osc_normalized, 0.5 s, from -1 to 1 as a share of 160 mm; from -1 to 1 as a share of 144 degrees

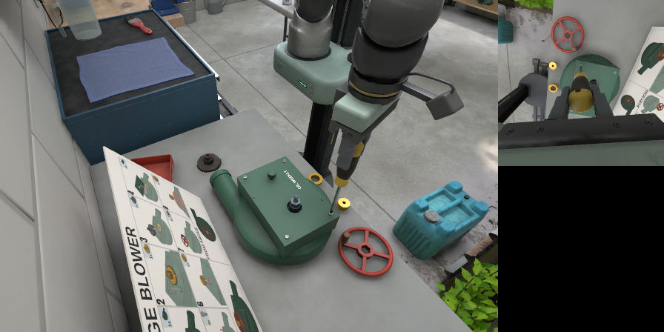R 399 551 290, -1 1 -100, 96 27 0, 32. Camera 704 757 629, -32 -59 -74, -87 50 -2

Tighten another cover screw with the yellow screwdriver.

[-0.004, -0.003, -0.001, -0.001, -0.002, -0.443, 1.00]
